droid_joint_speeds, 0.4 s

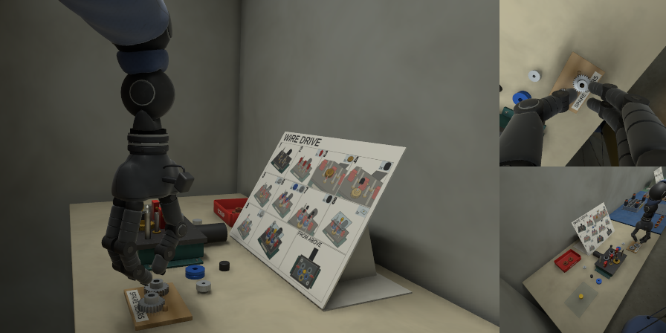R joints 137 70 -138 140 -77 7 -51, 476 -411 77, 0 0 -100, -90 -44 0, 16, tips 0 -20 177, 15 18 178, -15 18 178. Torso joints 604. Camera 340 -1029 323, 44 89 -14, 90 -44 3

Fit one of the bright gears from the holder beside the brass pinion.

[-0.01, 0.01, 0.00, 0.00, 0.00, -0.01, -0.01, 0.89, 0.000, 0.000, 0.000, 0.000, 0.000, 0.000, 0.000, 0.000, 0.000, 0.000]
